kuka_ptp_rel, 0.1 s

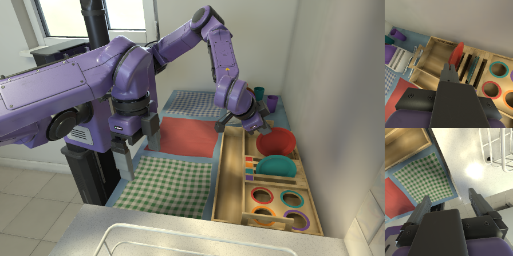R joints 156 70 54 129 -16 -123 97, 348 -260 1067, 0 0 -100, 0 -100 0, 94. L joints 126 0 56 83 -49 -110 128, 566 65 1001, 41 55 -73, 46 -81 -36, 3. Torso joints 691. Base. Camera 621 -588 1405, -35 77 -54, 92 40 -2

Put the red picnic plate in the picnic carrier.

L: PTP_REL {A1 -0.38, A2 -0.04, A3 -0.26, A4 0.25, A5 -0.61, A6 0.75, A7 0.24}
L: GRIP(0.1)
